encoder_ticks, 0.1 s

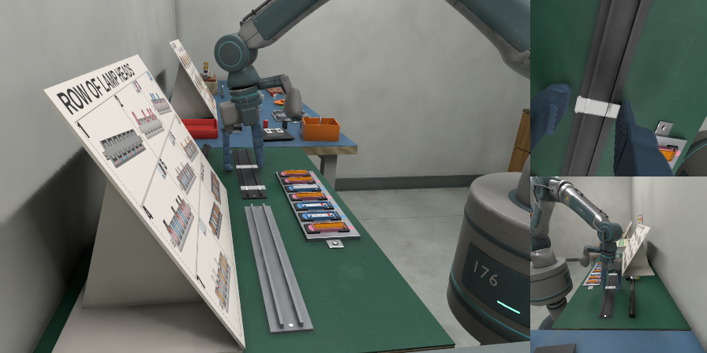R joints 44 45 82 -6 63 -115, 449 -431 22, -18 5 -98, -95 26 19, 56. Torso joints 76. Base. Camera 783 357 310, -39 -85 -35, -91 40 2
2546,2560,2979,1985,2762,738,56,76,0,0,2048

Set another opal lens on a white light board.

2546,2560,2978,1985,2764,738,46,76,0,0,2048
